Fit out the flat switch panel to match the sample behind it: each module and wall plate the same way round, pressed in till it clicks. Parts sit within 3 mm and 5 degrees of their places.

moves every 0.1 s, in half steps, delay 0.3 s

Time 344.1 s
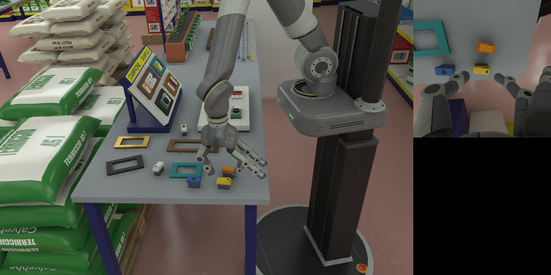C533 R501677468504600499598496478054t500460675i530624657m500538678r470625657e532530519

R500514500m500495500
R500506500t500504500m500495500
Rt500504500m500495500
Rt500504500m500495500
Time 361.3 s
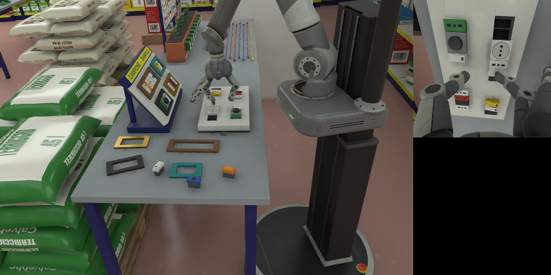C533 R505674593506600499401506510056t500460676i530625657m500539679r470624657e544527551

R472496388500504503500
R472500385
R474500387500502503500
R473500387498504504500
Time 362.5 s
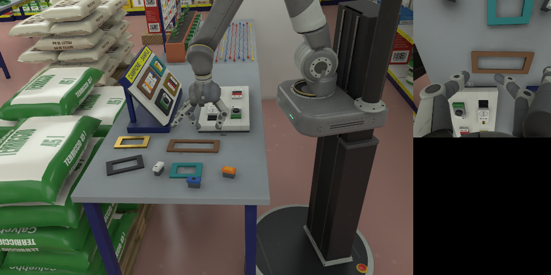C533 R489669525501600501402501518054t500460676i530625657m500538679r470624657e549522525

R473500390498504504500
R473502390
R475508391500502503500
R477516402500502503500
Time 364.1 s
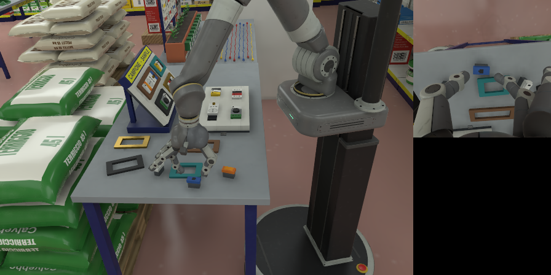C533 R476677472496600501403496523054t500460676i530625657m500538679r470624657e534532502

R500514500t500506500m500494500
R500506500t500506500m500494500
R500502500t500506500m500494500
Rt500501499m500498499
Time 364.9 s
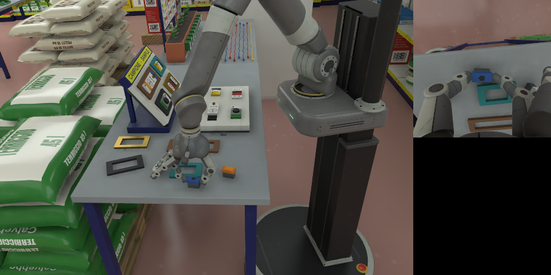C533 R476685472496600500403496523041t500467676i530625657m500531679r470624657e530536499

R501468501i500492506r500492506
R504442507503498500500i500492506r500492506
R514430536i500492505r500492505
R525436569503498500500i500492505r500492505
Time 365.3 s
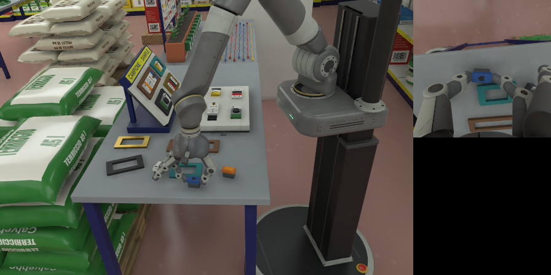C533 R476685472496600500403496524039t500467675i530617663m500529678r470617663e530536500

R535460595503498500500i500492505r500492505
R540482607503496500500i500492505r500492505
R539496610504496499500i500492504r500492505
R539500610504498499500
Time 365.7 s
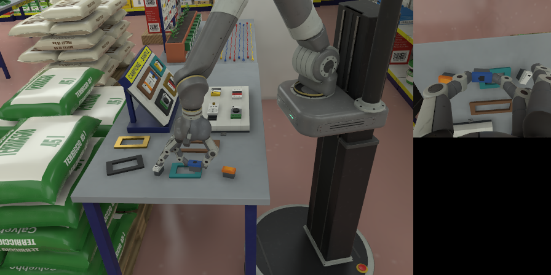C533 R479671480495600502403495522039t500467675i530607670m500529678r470608670e541527507

R541500611504498499500i500496502r500497501
R539500613504496502500i500496502
R535500614504496502500
R529500613504496499500i500498501r500497501
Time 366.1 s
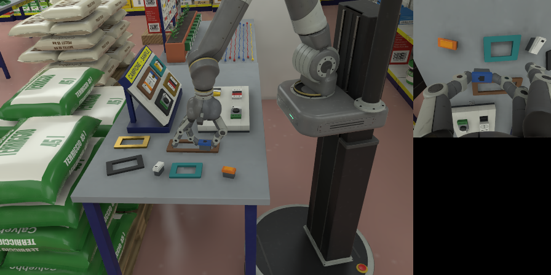C533 R488669504495600504402494520039t500467675i530598675m500529678r470599675e550522517

R522500614506496500500
R515500616506498500500
R506500618506498500500
R502500619506496500500
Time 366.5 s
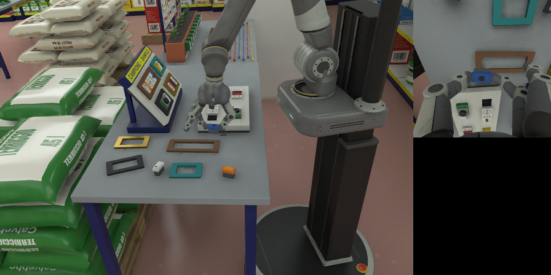C533 R495669530493600505402493516039t500467675i530595676m500529678r470597675e557519525

R496500619506496500500
R495500617504498502500
R495500617504498502500
R496500619506498500500
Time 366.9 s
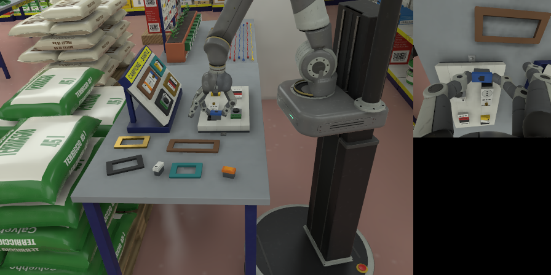C533 R498669556493599508401491513039t500467675i530595676m500529678r470595676e557519532

R495506614504498502500
R497512605504498502500
R498524572
R498532537
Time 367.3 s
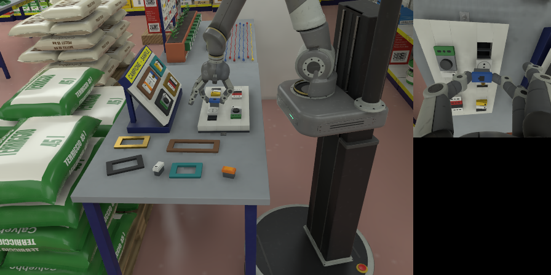C533 R497669583492599510401491511039t500467675i530595676m500529678r470595676e551522541

R498522513
hold
hold
hold
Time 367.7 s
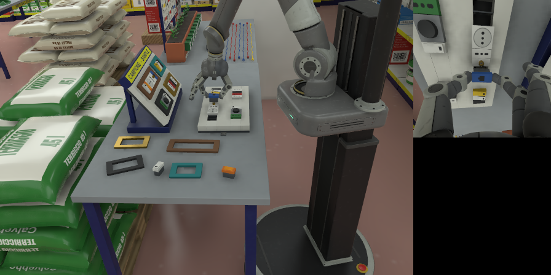C533 R496674600491599511401490510039t500467675i530595676m500529678r470595676e545527550

hold
R502506496499498501500
R503512492
R503510492
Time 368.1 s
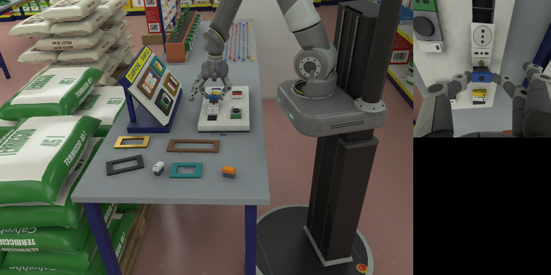C533 R496675600491599512401490510039t500467675i530595676m500529678r470595676e544527551

R502506493499498501500
R500506500492498497500
R498506510483500493500
R497506508486500494500
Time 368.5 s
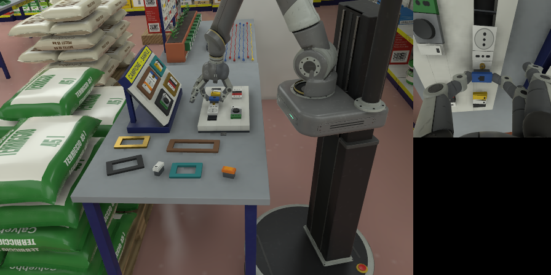C533 R497677599490599511401489509039t500467675i530595676m500529678r470595676e544527552

hold
hold
hold
R499504501496500498500t500512497m500482495
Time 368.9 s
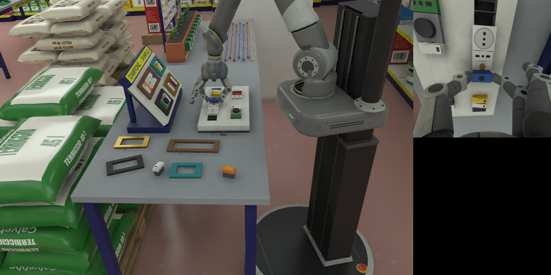C533 R496678600494600503401493509039t500467675i530595676m500529678r470595676e543529556

R497508503493500498500t500504499m500494499
Rt500499500m500501500
Rt500498500m500502500
R500496500t500497500m500503500
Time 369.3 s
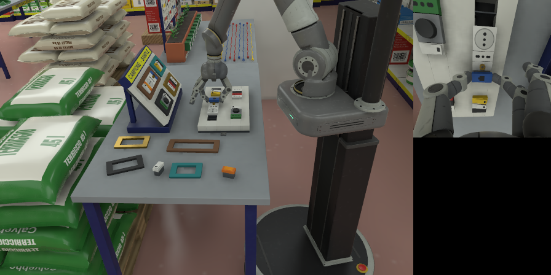C533 R496678599494600501401494509039t500467675i530595676m500529678r470595676e542530557

R501488501499500499500t500496500m500504500
R508470500499500496500t500494500i500515492m500505500r500514492
R517456498500500492500t500496500i500517491r500517491
R533468495501500486500i500517490m500503500r500517490
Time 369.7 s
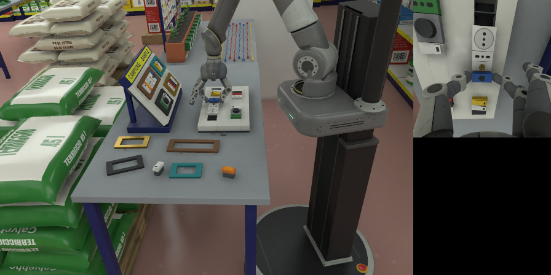C533 R496679600495600500401495509044t500465675i530595676m500532678r470595676e542530558

R546492494500500482500i500515490r500515490
R536508498501500486500i500512491r500513490
R516514499500500494500i500510491r500511492
R504518499
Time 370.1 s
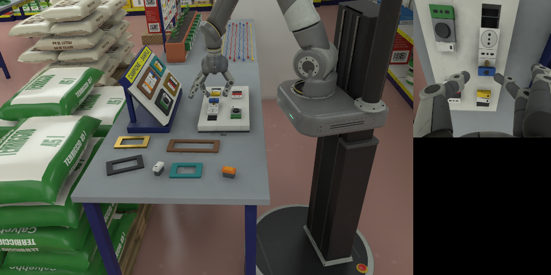C533 R501672599501600500400501509053t500461675i530610668m500537678r470610668e545527554

R500522500i500503497r500503497
R500522500i500505496
R500520500i500505496
R501520499i500504496m500504501r500501499
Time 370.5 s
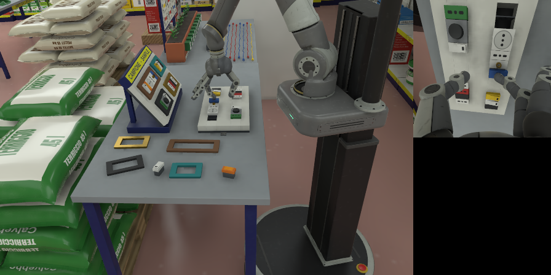C533 R506674599507600499401507509053t500461675i530621661m500536678r470624658e544528554

R501520499m500505502
R501516499m500505503
Ri500504496m500505503
hold
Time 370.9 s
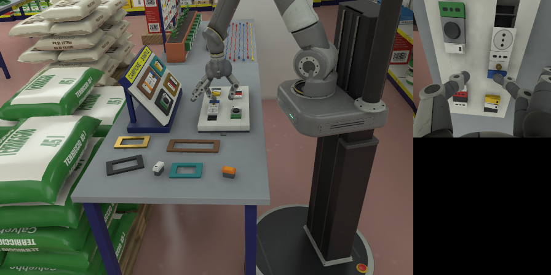C533 R505677599506600500401506509051t500461675i530624658m500535676r470624657e542529556

Rm500506503
R501510499
R503496500m500507504
R502482496
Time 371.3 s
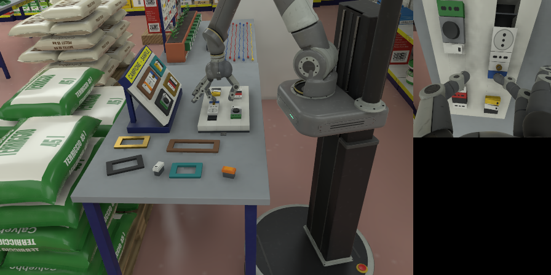C533 R505678599505600500401505509052t500461675i530622660m500535677r470625657e542530556

R500470473m500505502
R500464446500502497500m500498499
R500474414500506500500m500496498
R499488391500508500500m500496498
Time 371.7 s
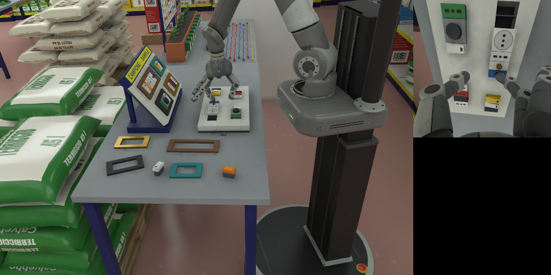C533 R505675598506600499401506509058t500461675i530622660m500542680r470625657e543529555

R501496381500508500500
R499500380500508500500
R501500381499508501500
R501500381499508501500
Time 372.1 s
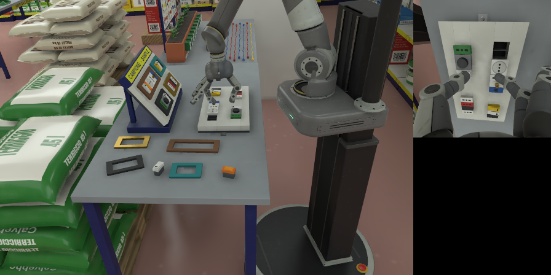C533 R505670577506600500401506514054t500461675i530622660m500538679r470625657e549523544

R501500381499508501500
R499500380497510500500
R499500382497510500500
R499500382499510501500
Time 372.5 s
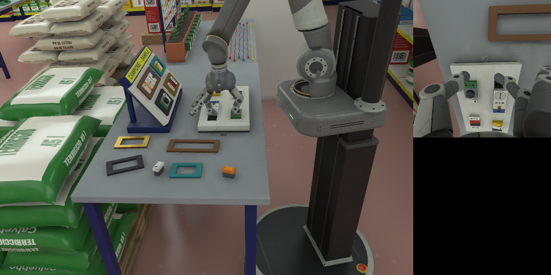C533 R505670550505600500402505520054t500461675i530622660m500538678r470625657e555520534

R499500380499510501500
R501500381499508501500
R501500381499508501500
R499502382499508501500
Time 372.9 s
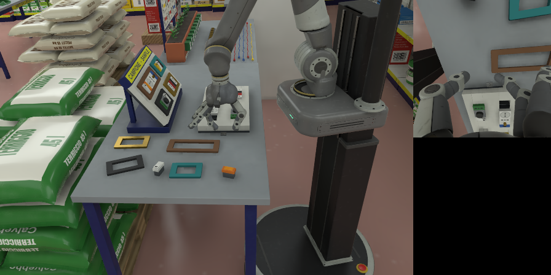C533 R505670523505600500404504528054t500461675i530622660m500538678r470625657e557519526

R498506384497508500500
R497510392497506500500
R500522425
R499530457
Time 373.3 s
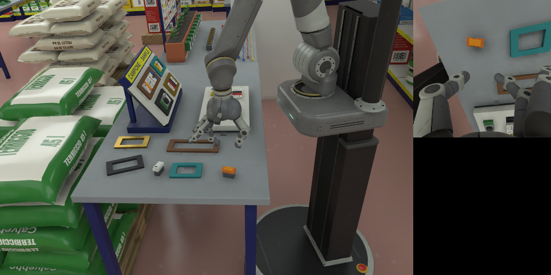C533 R505671497504600500406503534054t500461675i530622660m500538678r470625657e556520519

R499520484
hold
R500500500
R500500500499502501500
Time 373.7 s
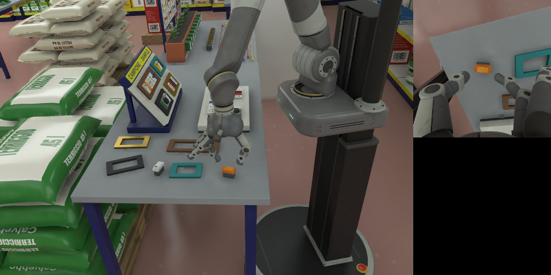C533 R505676482504600500407504536054t500461675i530622660m500538678r470625657e549523511

hold
hold
hold
R497516500
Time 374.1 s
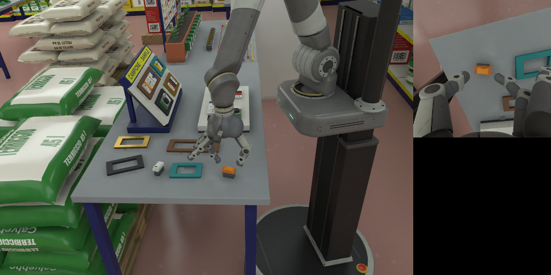C533 R505676482503600499407504536054t500461675i530622660m500538678r470625657e548523511

R496532501500502500500
R497536500
R500532500t500503501i500503497m500495500e468516494
R500524500t500504501
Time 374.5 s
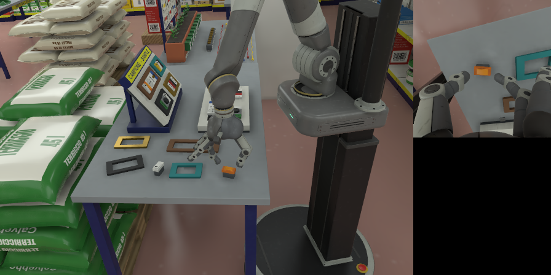C533 R505678482503600499407504537054t500461675i530622660m500538678r470625657e547524510

R499516501m500495500
Rt500505500m500494500
Rt500506500m500495500
Rt500506500m500495500
